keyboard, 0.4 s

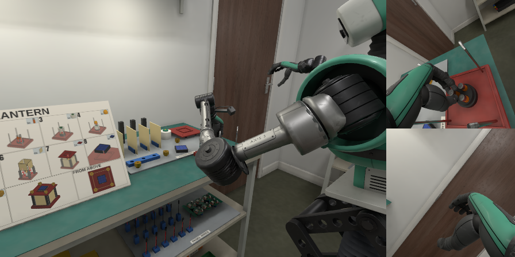R 445 85 1214, -40 77 50, -48 -64 59, 71, tips 15 4 125, 21 90 125, 4 90 125, -12 90 122, -27 91 109. L 112 342 904, -1 100 2, -49 1 -87, 6, tips 15 -36 125, 24 -57 125, 7 -57 126, -10 -43 56, -22 -42 51. Base. Camera 416, 1 30 95, 100 -4 0

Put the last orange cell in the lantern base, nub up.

L> f8 x6 thumb -1 0 0
